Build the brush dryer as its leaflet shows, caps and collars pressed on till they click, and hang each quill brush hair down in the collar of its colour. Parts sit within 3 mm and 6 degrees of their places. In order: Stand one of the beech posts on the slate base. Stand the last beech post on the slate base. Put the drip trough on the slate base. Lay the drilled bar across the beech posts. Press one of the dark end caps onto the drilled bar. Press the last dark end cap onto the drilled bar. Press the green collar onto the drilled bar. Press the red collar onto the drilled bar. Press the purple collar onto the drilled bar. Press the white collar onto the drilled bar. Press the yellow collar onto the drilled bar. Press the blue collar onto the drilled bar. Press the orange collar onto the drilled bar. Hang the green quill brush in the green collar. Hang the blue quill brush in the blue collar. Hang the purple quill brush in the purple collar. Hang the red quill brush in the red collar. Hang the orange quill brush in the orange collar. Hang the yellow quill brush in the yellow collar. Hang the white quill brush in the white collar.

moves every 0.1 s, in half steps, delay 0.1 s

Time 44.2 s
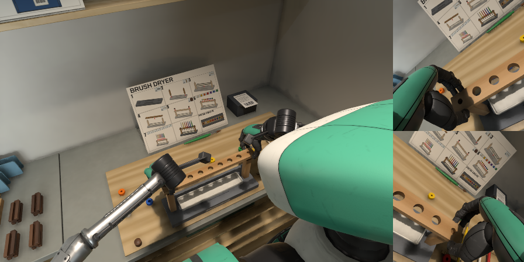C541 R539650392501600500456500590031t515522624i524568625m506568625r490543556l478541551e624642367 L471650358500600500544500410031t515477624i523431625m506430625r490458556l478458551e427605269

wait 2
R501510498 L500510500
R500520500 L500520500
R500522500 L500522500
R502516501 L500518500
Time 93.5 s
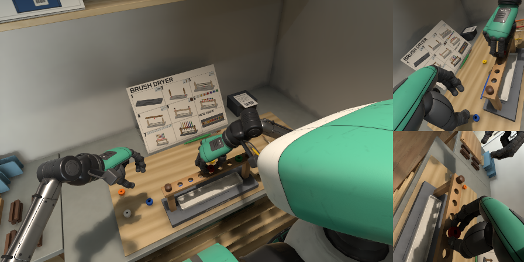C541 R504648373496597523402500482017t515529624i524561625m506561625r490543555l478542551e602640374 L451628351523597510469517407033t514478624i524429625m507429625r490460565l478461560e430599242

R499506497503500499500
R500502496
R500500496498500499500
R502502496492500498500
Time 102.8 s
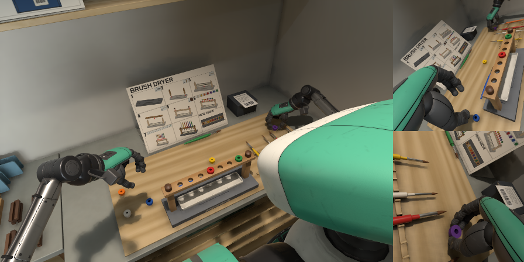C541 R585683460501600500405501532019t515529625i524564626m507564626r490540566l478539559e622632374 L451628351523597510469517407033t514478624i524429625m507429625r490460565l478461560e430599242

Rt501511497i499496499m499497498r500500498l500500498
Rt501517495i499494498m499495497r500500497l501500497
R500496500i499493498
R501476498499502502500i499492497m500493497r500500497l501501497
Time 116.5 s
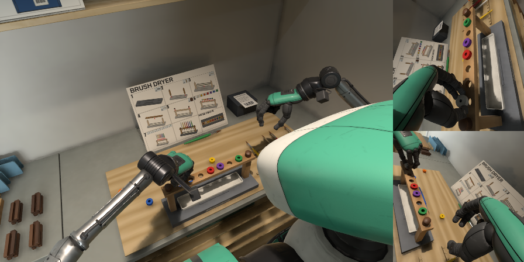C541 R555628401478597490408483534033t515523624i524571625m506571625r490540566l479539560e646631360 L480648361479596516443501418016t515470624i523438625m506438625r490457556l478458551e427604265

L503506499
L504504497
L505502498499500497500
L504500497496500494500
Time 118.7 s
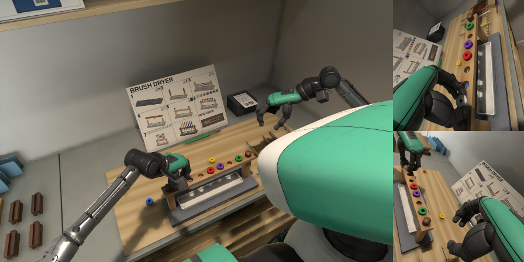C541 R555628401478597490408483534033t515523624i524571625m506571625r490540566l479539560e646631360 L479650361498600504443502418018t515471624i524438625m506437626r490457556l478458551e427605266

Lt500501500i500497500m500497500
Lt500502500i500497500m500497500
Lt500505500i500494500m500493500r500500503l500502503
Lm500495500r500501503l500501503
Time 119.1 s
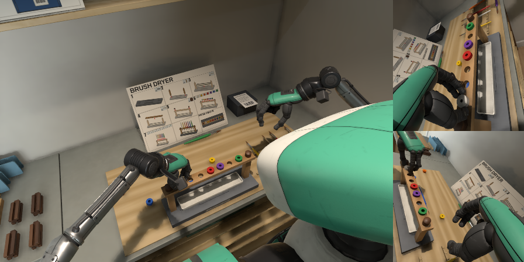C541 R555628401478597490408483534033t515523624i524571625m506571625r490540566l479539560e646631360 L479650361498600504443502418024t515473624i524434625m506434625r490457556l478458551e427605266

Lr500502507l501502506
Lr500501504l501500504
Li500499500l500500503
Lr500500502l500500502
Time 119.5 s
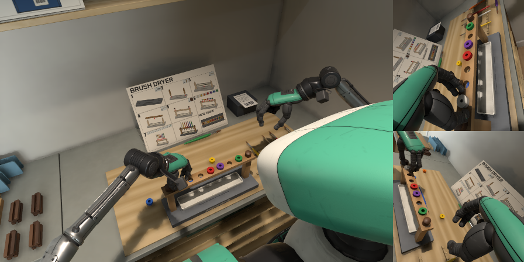C541 R555628401478597490408483534033t515523624i524571625m506571625r490540566l479539560e646631360 L479650361498600504443502418032t515477624i524430625m507430626r490459562l478460557e427605266

L501494503
L504482506r500500502
L511478514r500500502l500500501
L519486525
L518500527
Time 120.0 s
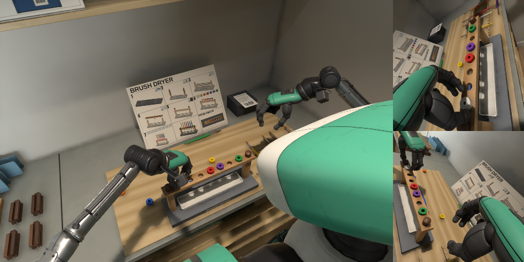C541 R555628401478597490408483534033t515523624i524571625m506571625r490540566l479539560e646631360 L480647363498600504443502418032t515477624i524429625m507430626r490459564l478460558e427605268

L510510516r500501501l501501501
L503516504
L501514498
L501514498
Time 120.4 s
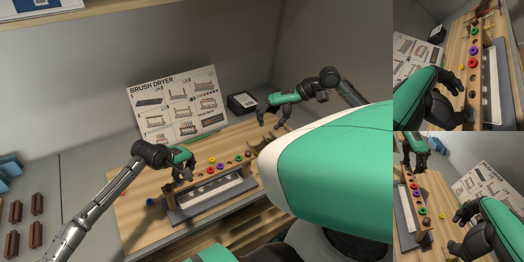C541 R555628401478597490408483534033t515523624i524571625m506571625r490540566l479539560e646631360 L483648367498600504443502418032t515477624i524429625m507430626r490460566l479461560e427605272

Lt501501501
hold
hold
L498490499t502501501e501490498
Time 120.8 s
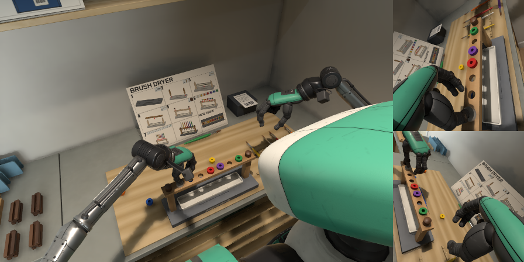C541 R555627401478597490408483534033t515523624i524571625m506571625r490540566l479539560e646631360 L483648366497600504443502418032t514477624i524429625m507430626r490460566l479461560e427605273

L501470503
L510466520
L523484540501500498500
L534508563t499500500
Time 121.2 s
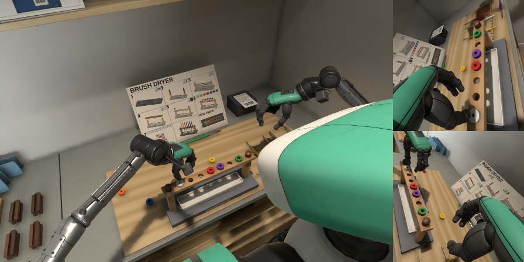C541 R555628401478597490408483534033t515523624i524571625m506571625r490540566l479539560e646630360 L483644368498600503444502418033t516478625i524429625m507430626r490460566l479461560e427603275

L542528578
L546542584
L544546583500500500500e537514584
L543550581499500497500e541516580
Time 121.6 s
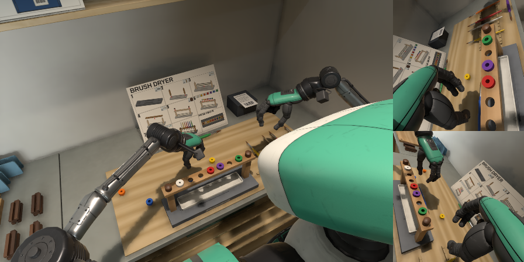C541 R555628401478597490408483535033t515523624i524571625m506571625r490540566l479539560e646630360 L491648382498600503443501418033t515478625i524429625m506430626r490460566l479461560e432606291

L544552579e548520576
L544556579
L542558578500500500500
L539566572
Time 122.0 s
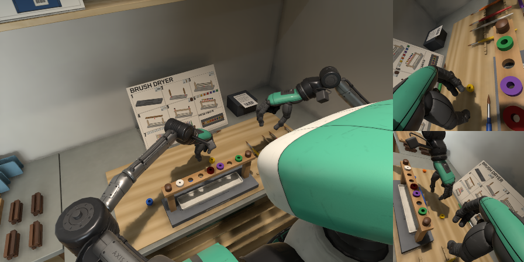C541 R555627401478597490408483534033t515523624i524571625m506571625r490540566l479539560e646630360 L500659399500600501443501418033t515478625i524429625m506430626r490460566l479461560e442610307

L536570564500500500500
L524566543501500498500
L512556521
L502534505
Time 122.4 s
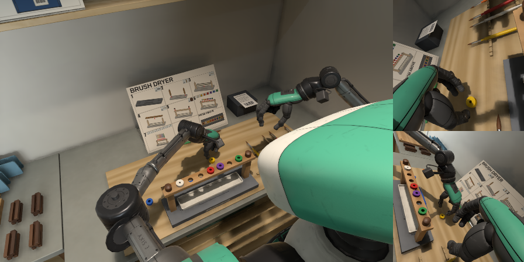C541 R555628401478597490408483535033t515523624i524571625m506571625r490540566l479539560e646630360 L507672412500600500443500418033t515478625i524429625m507430626r490460566l479461560e454617318

hold
hold
L500500500
L500502500i500499500m500499500
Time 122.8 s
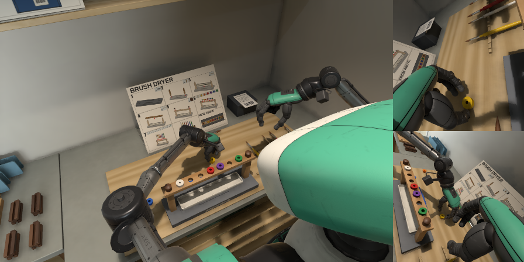C541 R555627401478597490408483534033t515523624i524571625m506571625r490540566l479539560e646630360 L507677412500600501443501418033t515478625i524429625m506430626r490460566l479461560e455619318

L500514500
L500526500m500499500
L500532500e505508503
L500528500
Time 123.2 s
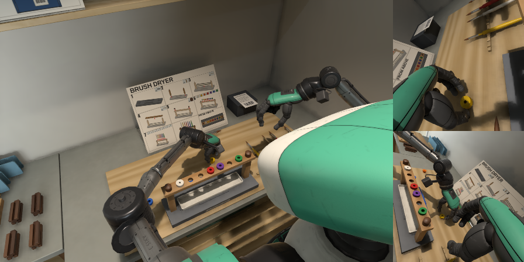C541 R555628401478597490408483534033t515523624i524571625m506571625r490540566l479539560e646631360 L507680413500600501443501418034t515478625i524428625m507429626r490460566l479461560e456620318

L500516500
hold
hold
Lt500495500i500503500m500503500
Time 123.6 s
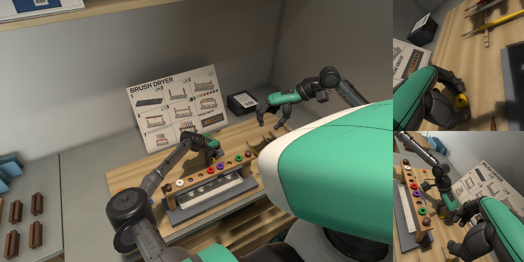C541 R555628401478597490408483534033t515523624i524571625m506571625r490540566l479539560e646631360 L508683413500600501443501418034t515478625i524428625m507428626r490460566l479461560e456621319

Lt500493500i500505500m500506500
Lt500493500i500505500
Lt500494500i500505500m500506500
Lt500494500i500505500m500506500
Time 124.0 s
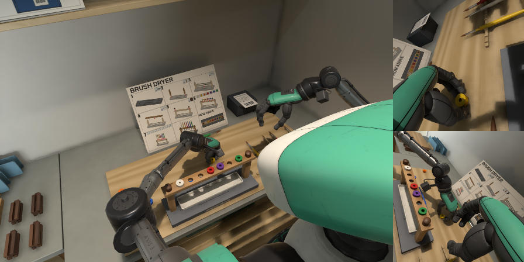C541 R555628401478597490408483534033t515523624i524571625m506571625r490540566l479539560e646631360 L508683413500600501443501418022t515471625i524433625m507434626r490460566l479461560e456621319

Lt500494500i500505500m500506500
L501496498t500497499i500501500m500502499
L501482498t501491497i499503499m500504498r500500499l500500499
L499464497t501485495i499505498m499506497r500500497l500500497
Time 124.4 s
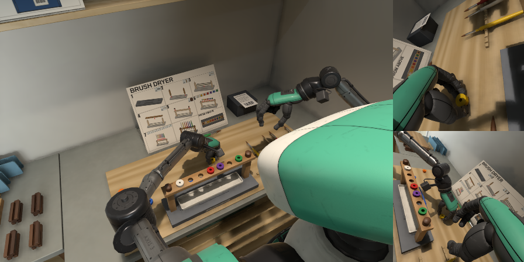C541 R555628401478597490408483534033t515523624i524571625m506571625r490540566l479539560e646631360 L508683412500600501443501418019t515470626i524436626m507436626r490460566l479461560e456621319

L493442483t501483494i499507497m499508496l501500497
L484428464i499508498r500500497
L474422443498498499500t501485495m500508497r500500497l501499497
L468426429496496498500i498509498e438462445
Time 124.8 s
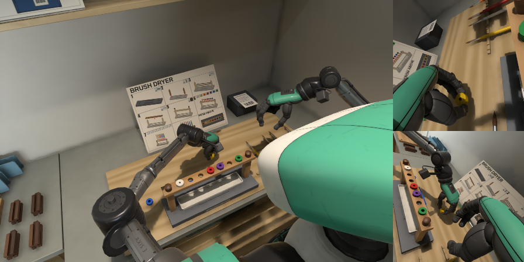C541 R555628401478597490408483534033t515523624i524571625m506571625r490540566l479539560e646631360 L506671408500600501443501418016t515467624i524435625m506437625r490460563l479461557e451617316

L465432421495492493500r500500497l500500498e438464435
L462436417492488489500r500500497l500500498
L460436416489484486500
L459442414488480483500
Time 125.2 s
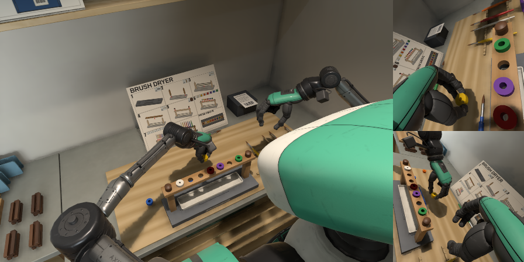C541 R555627401478597490408483534033t515523624i524571625m506571625r490540566l479539560e646630360 L498657392505600498449501414016t515467624i524436626m506437625r491460559l479460553e439610303

L460444412491480482500r500499498l500499498
L460448412490482484500
L464460418492484485500
L469476430493488488500r499498499l500499499
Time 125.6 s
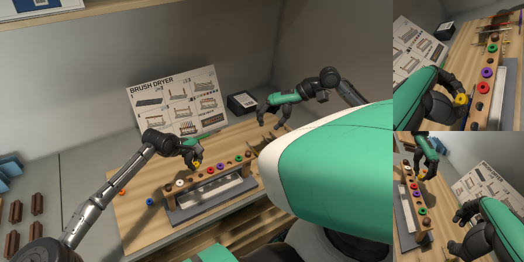C541 R555628401478597490408483534033t515523624i524571625m506571625r490540566l479539560e646630360 L491646374517598494461501408016t515467624i524436626m506437625r491459557l479459551e430607285

L479502452494492490500
L488522474495496496500
L495522491496498498500
hold
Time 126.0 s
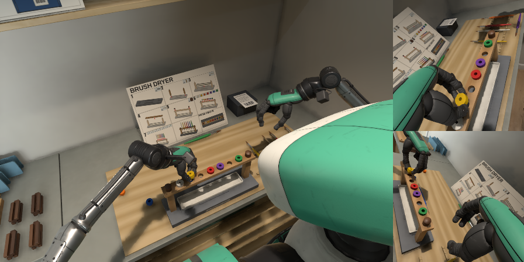C541 R555628401478597490408483534033t515523624i524571625m506571625r490540566l479539560e646630360 L487647365523597493466501406016t515467624i524436626m506437625r490458556l478458551e427606272

hold
L500500500
L500502500
L498508499503500495500t500486496r500499500
L496514498504498491500
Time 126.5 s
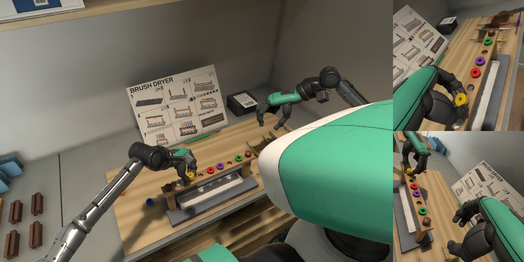C541 R555628401478597490408483534033t515523624i524571625m506571625r490540566l479539560e646630360 L487648365523597492467500406016t515468624i524436626m506437625r490458556l478458551e427607272

L495512497503498493500
L494506499
L495500502502500501500
L496502503504500506500
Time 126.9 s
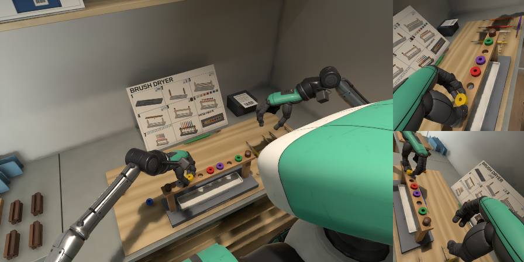C541 R555627401478597490408483534033t515523624i524571625m506571625r490540566l479539560e646630360 L486650365527596494467504406016t515468625i523436626m506437625r490457556l478458551e427608270

L503502499505500518500
L506500496509500527500e500488509
L511500496510500529500
L511500496509500527500
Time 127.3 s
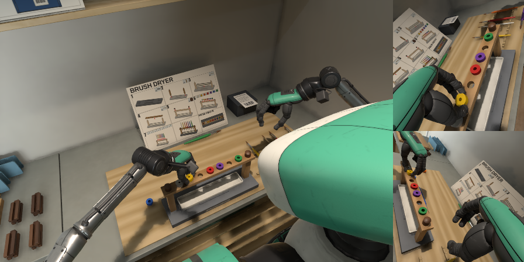C541 R555628401478597490408483534033t515523624i524571625m506571625r490540566l479539560e646630360 L487650365515599499467504406016t515468625i523436626m506437625r490457556l478458551e427607270

L508500497506500516500
L503500499
hold
hold
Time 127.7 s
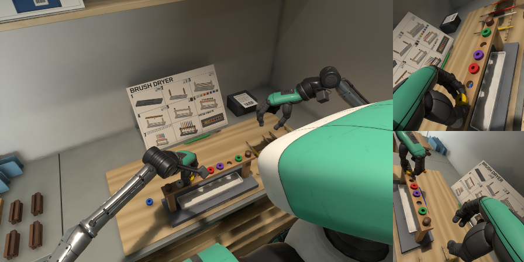C541 R555628401478597490408483534033t515523624i524571625m506571625r490540566l479539560e646631360 L487650365505600502467504406016t515468625i523436626m506437625r490457556l478458551e427606272

Lt500492498i500504499m500503499
Lt499500500i500501500m500501500
Lt500501500i500499500m500499500
Lt500502500i499498500m500499500
Lt500502500i500498500m500498500
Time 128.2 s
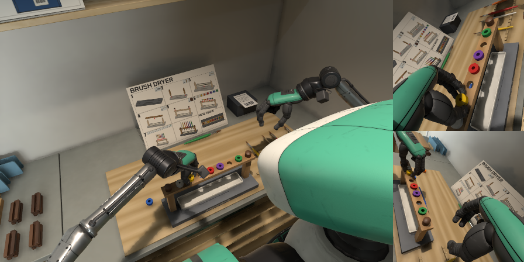C541 R555628401478597490408483534033t515523624i524571625m506571625r490540566l479539560e646631360 L487650365505600502466504406019t514470625i524435626m506436626r490457556l478458551e427606272

Lt500503500i500497500m500497500
Lt500509500i500494500m500493500r500501502l500501503
Lt500510500i500496500m500495500r500502506
Lt500509499r500501505l501502506
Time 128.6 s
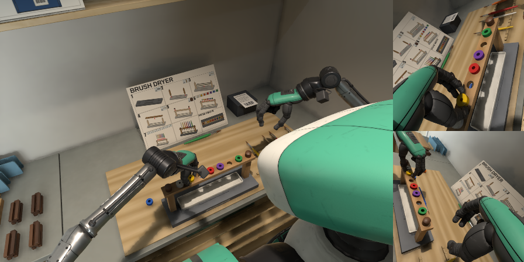C541 R555628401478597490408483534033t515523624i524571625m506571625r490540566l479539560e646631360 L487650365505600502466504406025t515472625i524431626m506432626r490457557l478459551e427606272

Lt501505499l500501504
L500498500m500500499r500500502l500500503
Lt500498500r500500502l500500502
L500498500t500497501r500500502
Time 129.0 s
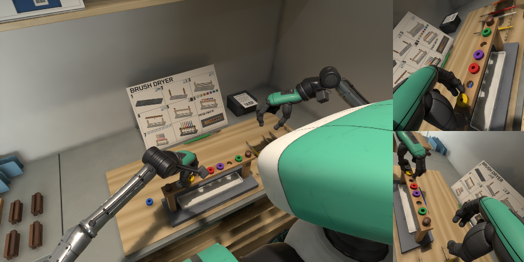C541 R555628401478597490408483534033t515523624i524571625m506571625r490540566l479539560e646631360 L487650365505600502466504406036t515481624i524429626m506430626r490459562l478460557e427606272

Lr500500502l501500502
L502494501t500498500
L503480504l500500501
L506476514r500501501
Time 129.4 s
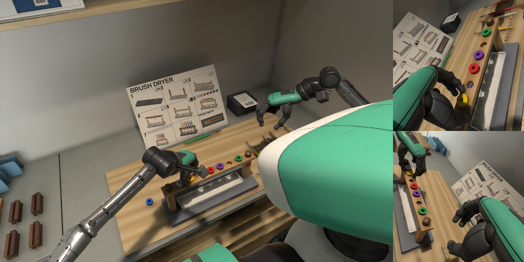C541 R555628401478597490408483534033t515523624i524571625m506571625r490540566l479539560e646631360 L487650365505600502466504406034t515478625i524429626m506430625r490459564l479460559e427606272

L512484530
L516498532r500501501
L509508522
L503514508
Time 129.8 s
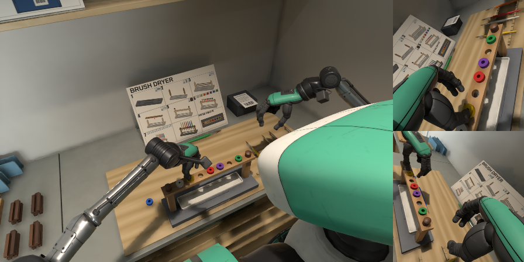C541 R555628401478597490408483535033t515523624i524571625m506571625r490540566l479539560e646631360 L490647370505600502466503406033t515477624i524429626m506429625r490460566l478460559e428606278

L501514503
L501514498
hold
Lt500499501
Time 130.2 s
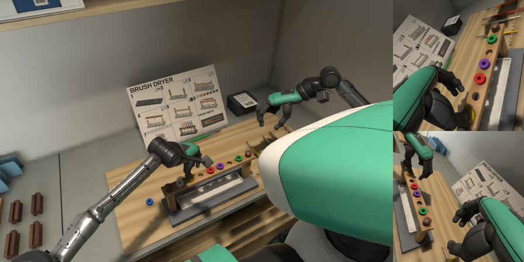C541 R555627401478597490408483534033t515523624i524571625m506571625r490540566l479539560e646631360 L490648371505600502467504406033t515478624i524429626m506429625r490460566l478460559e429606279

hold
hold
L498488499e496488494
L492464498
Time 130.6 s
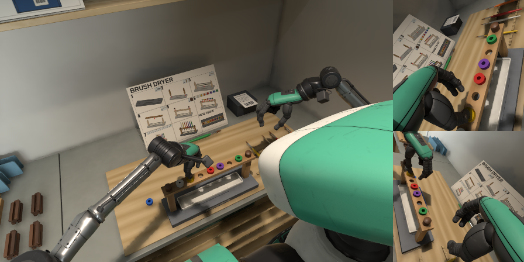C541 R555628401478597490408483534033t515523624i524571625m506571625r490540566l479539560e646631360 L490648371505600502466503406033t515477624i524429626m506429625r490460566l478460559e429606279

L466458497
L440476491
L413502487
L398522486
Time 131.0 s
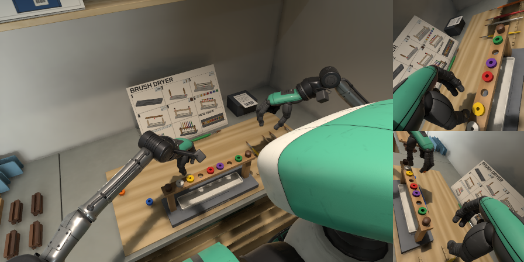C541 R555628401478597490408483534033t515523624i524571625m506571625r490540566l479539560e646631360 L484642370505600502467504406032t515477625i524429626m506429625r490460566l478460559e427603275

L393538486499500502500
L397548488498500504500
L410562490498500504500
L423576489498500504500
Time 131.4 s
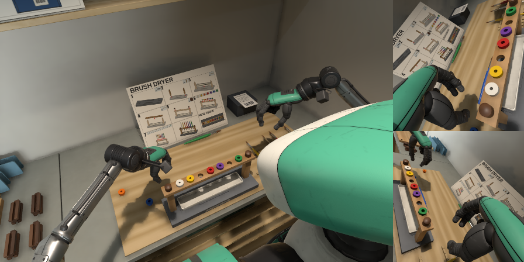C541 R555628401478597490408483534033t515523624i524571625m506571625r490540566l479539560e646631360 L463649368504600502467503406032t515477625i524429626m506429625r490460566l478460559e427605264

L440592491498500504500e502512487
L458600495498500504500
L477592498
L492574498501500503500
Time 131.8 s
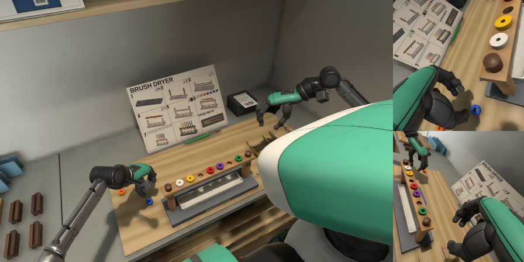C541 R555627401478597490408483534033t515523624i524571625m506571625r490540566l479539560e646630360 L450667366502600501466501406032t515477625i524429626m506429625r490460566l478460559e427608261

L500542500
hold
hold
hold
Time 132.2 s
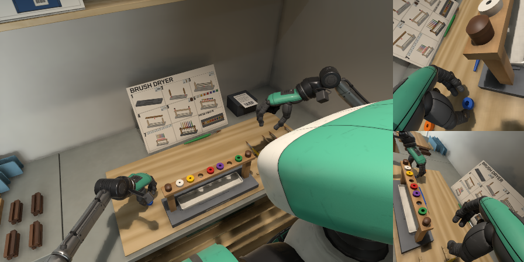C541 R555628401478597490408483534033t515523624i524571625m506571625r490540566l479539560e646631360 L449677366501600501466501406032t515477625i524429626m506429625r490460566l478460559e427611262

hold
L498514499t500502500i500499500m500499501
L498528499497500501500
L499532497m500499500
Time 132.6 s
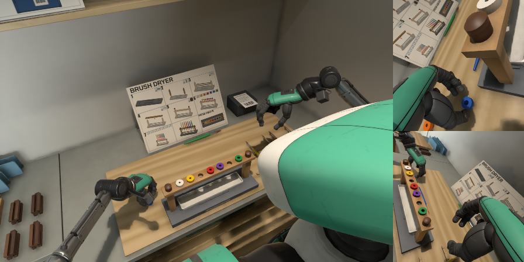C541 R555628401478597490408483534033t515523624i524571625m506571625r490540566l479539560e646630360 L448679366501600501467501406033t515477625i524429626m506429625r490460566l478460559e427611262

L500526500500500500500
L500516500
hold
hold
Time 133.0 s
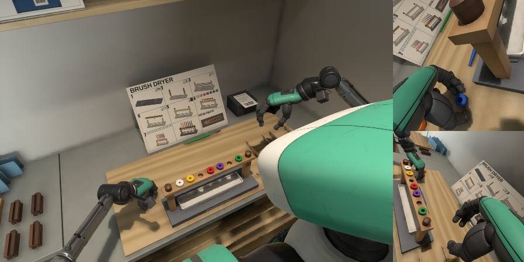C541 R555628401478597490408483534033t515523624i524571625m506571625r490540566l479539560e646631360 L448683366501600500467500406035t515479625i524428626m506428625r490460566l478460559e428613263

hold
hold
hold
L500498500
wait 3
Lt500493499i500507499m500505500
hold
Lt500494500i500506500m500505500
Lt500497500i500504500m500505500
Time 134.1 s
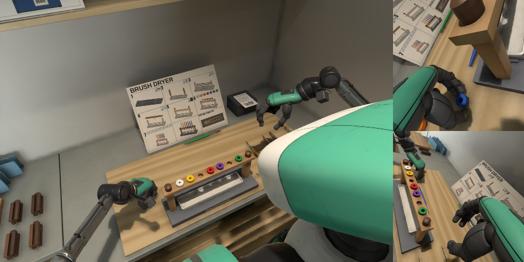C541 R555628401478597490408483534033t515523624i524571625m506571625r490540566l479539560e646631360 L448683366501600500467500406026t515474624i524433625m506432625r490460566l478460559e428613263

Lt500497500i500504500m500505500
Lt500496500i500505500m500505500
L500488500t500501500i500501500m500505500
L500470500t501497499i500502499m500501499
